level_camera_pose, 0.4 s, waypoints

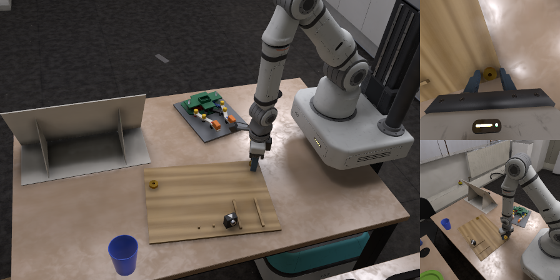R 220 1053 1047, 0 100 0, 10 0 99, 43. Base. Camera 1076, 4 67 74, 100 -6 0
R555763512500600500510500599043 B500500500

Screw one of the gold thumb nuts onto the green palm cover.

R555763512500600500512500599003
